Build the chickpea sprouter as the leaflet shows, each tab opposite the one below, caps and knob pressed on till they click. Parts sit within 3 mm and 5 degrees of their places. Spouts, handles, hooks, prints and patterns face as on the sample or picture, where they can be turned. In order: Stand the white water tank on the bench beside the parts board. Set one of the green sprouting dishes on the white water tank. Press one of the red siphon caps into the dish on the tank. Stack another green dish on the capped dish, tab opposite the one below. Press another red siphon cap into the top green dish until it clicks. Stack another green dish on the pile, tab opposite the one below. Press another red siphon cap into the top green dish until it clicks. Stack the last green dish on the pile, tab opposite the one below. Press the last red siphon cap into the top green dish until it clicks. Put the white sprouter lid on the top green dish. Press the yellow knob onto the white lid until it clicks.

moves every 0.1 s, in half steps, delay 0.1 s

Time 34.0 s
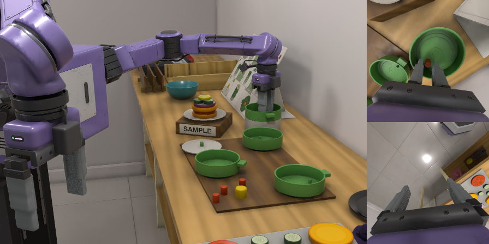C519 R454581393500600500540500592094e424513470 L568619631500600500575500566025e488566657

L485446463e502494498
L473470434
L461492411500502500500
L451510392
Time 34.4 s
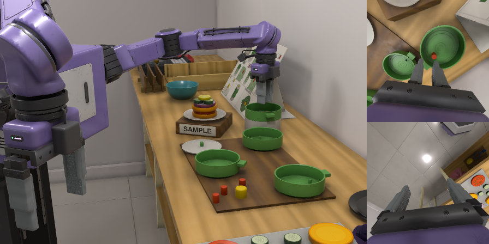C519 R454581393500600500540500592094e424513470 L565612625500600500575500566025e488565657

L447522384
L444530380500504502500
L446534380
L449538386498504502500
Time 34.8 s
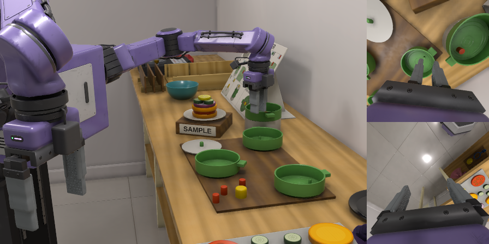C519 R454581393500600500540500592094e424513470 L556616604500600501576499564025e490564655

L454540397e522498476
L463538419498502500500e520504478
L473534442
L485526465
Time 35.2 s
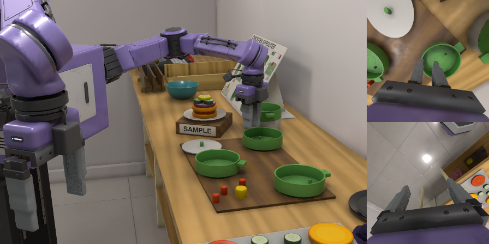C519 R454581393500600500540500592094e424513470 L550621590500600500577500564025e492564652

L493518483
hold
L498504498
L498502500500502500500
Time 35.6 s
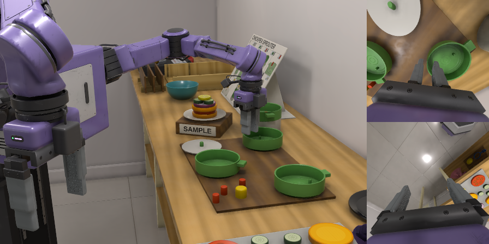C519 R454581393500600500540500592094e424513470 L548624587500600500577500564025e494564650

hold
hold
hold
L500508502
L500520502
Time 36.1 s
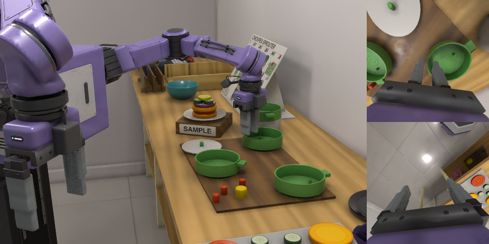C519 R454581393500600500540500592094e424513470 L548625587500600500578500563025e494564650

L500532502
L500540502
L498538500
L498532500
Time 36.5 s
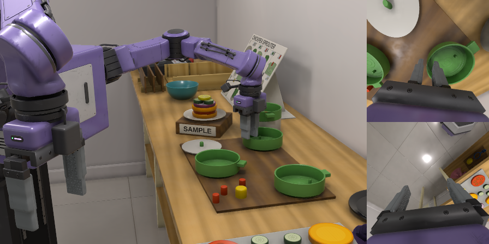C519 R454581393500600500540500592094e424513470 L548630587500600500578500563025e494566650

L498520500
L500510500
hold
L500500500500500500475
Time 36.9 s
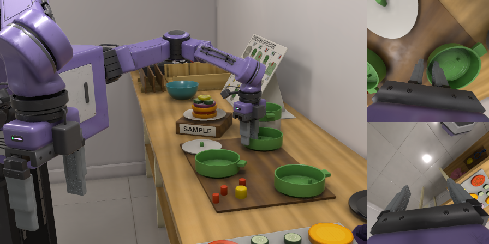C519 R454581393500600500540500592094e424513470 L548633587500600500578500563025e494566650

hold
hold
hold
hold
hold
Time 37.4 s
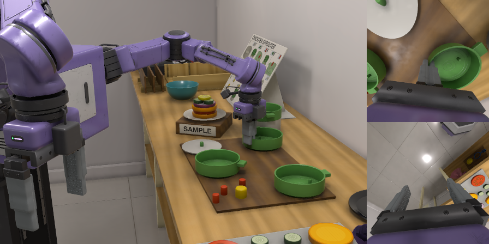C519 R454581393500600500540500592094e424513470 L548633587500600500578500563004e494566650

L500484500
L500464500
L500434500
L500414500
L500406506e492480505
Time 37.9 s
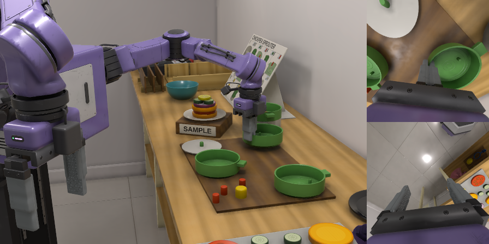C519 R454581393500600500540500592094e424513470 L548627587500600500578500563004e493564651

L504412520e491488509
L510426549500498500500
L517440583
L521456613500496500500
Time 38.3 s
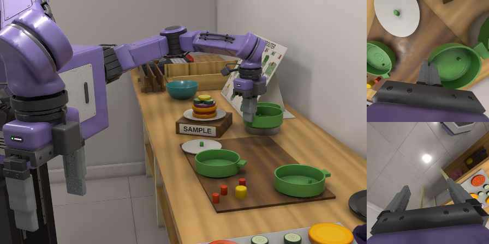C519 R454581392500600500540500592094e424513470 L549613591500600500577500563004e491563653

L522470629
L523482635502496500500
L525490632502496500500
L523498619
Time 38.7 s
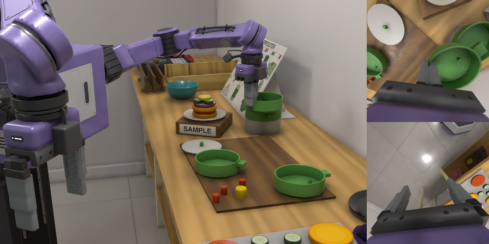C519 R454581393500600500540500592094e424513470 L552608611500600499576501565004e484565660

L518506599
L512512569502498500500
L507514544
L504510520
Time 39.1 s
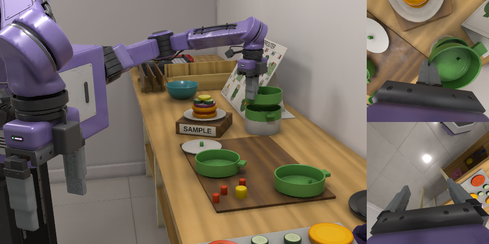C519 R454581393500600500540500592094e424513470 L555609626500600499576501566004e481567663

L503506508
hold
hold
hold
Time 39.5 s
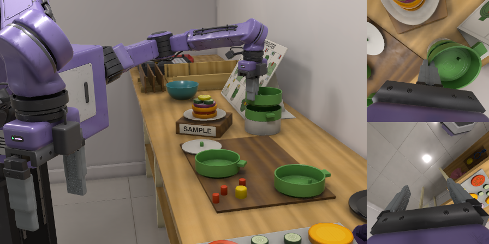C519 R454581393500600500540500592094e424513470 L556610629500600500575500566004e480568663

L498512498500502500500
L496524498500504500500
L496530498
L496528500
L498518500
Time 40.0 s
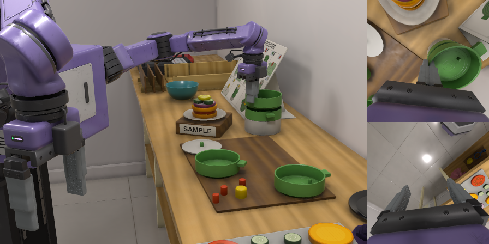C519 R454581393500600500540500592094e424513470 L555613628500600500576500565004e480569664

L498510500500500498525
L500504500
L500502500
L500500500500500500500
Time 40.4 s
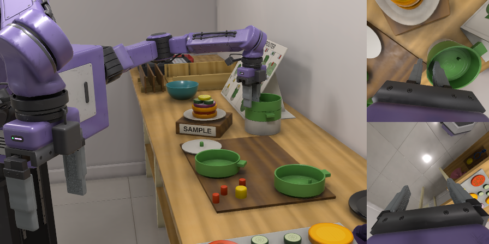C519 R454581393500600500540500592094e424513470 L555615628500600500576500565029e479569664

hold
hold
L500484500
L500468498
L497452486
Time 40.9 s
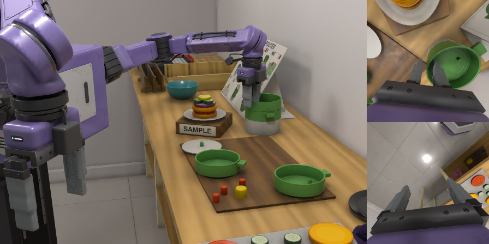C519 R454581393500600500540500592094e424513470 L555614629500600500576500565029e480569664

L491448469
L483458437
L473472410
L467492384
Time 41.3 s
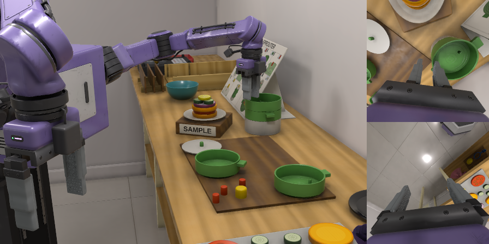C519 R454581393500600500540500592094e424513470 L554607623500600500576500565029e481567663

L462504373e534486471
L461514367
L459518365
L461520365
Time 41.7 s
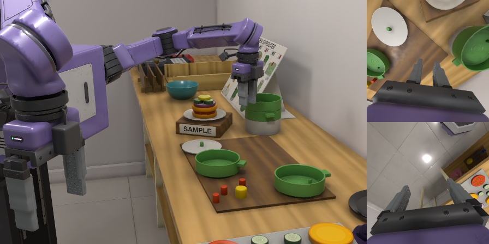C519 R454581393500600500540500592094e424513470 L547608600500600501576499565029e487563657

L459520365
L461520365
L461520365e551474430
L461522365e550478424
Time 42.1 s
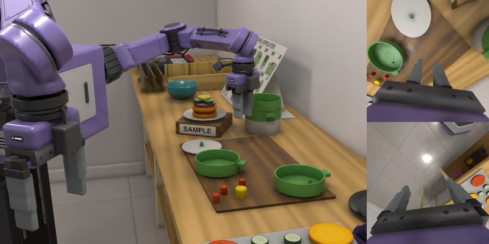C519 R454581393500600500540500592094e424513470 L541611580500600501576499565029e493560650

L461522365e549482416
L461520365e547482408
L461520363e544486402
L461520363
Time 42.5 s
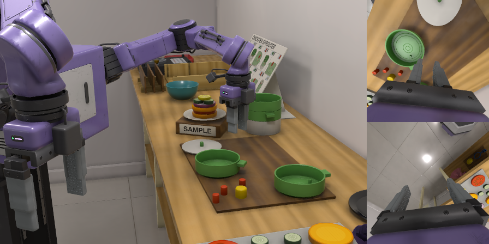C519 R454581393500600500540500592094e424513470 L534614556500600501576499565029e503555633

L461520363
L461520365e527492387
L461522367e521498384
L464524370e515506384
